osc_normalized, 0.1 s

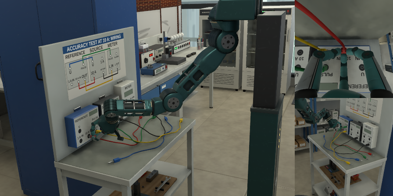R 633 232 881, 77 -4 -64, 37 84 39, 9, tips 0 -16 151, 13 8 151, -6 3 150. Base. Camera -275 1485 1535, 42 -86 -30, -90 -43 -5

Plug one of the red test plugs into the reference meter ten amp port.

[0.000, 0.000, 0.000, 0.000, 0.000, 0.000, 1.00, 0.000, 0.000, 0.000, 0.000, 0.000, 0.000, -0.069, 0.040, 0.070, 0.000, 0.000, 0.000]
